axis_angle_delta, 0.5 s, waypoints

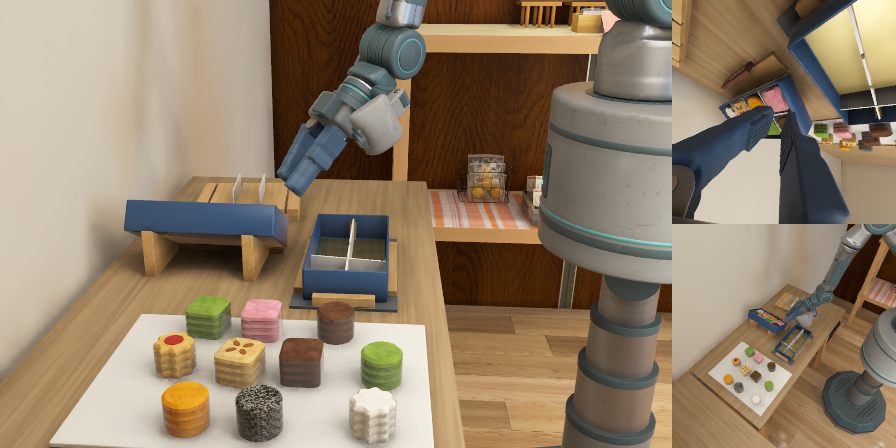R 479 387 111, 38 58 -72, -83 56 1, 15. Base. Camera 39 1263 416, 37 -86 -35, -92 -39 0

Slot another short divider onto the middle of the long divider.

position: 7.7 -8.0 0.0; rotation: 0.00 -0.01 1.00 33.2
